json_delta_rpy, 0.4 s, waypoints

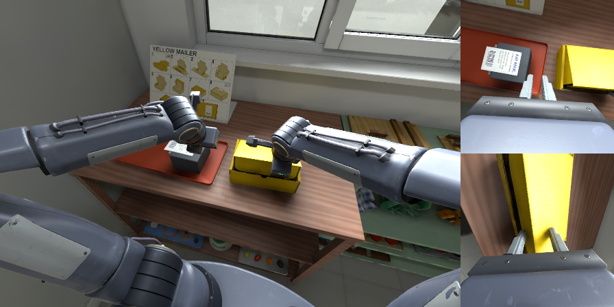R 467 7 117, 44 5 -90, 89 10 44, 49. L 426 236 168, 53 7 -85, 13 -99 0, 18. Base. Head 18 48. Camera 46 26 598, 64 21 -74, 32 -95 0

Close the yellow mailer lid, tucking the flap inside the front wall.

{"right": {"position": {"x": -10.1, "y": -1.3, "z": -18.0}, "rotation": {"roll": -1.6, "pitch": 14.4, "yaw": -0.2}, "grip": 0.43}, "left": {"position": {"x": 1.0, "y": -0.3, "z": 0.2}}, "base": {"forward": -0.1, "left": -0.3, "turn_left": 0.0}, "head": {"pan": -0.2, "tilt": 0.0}}
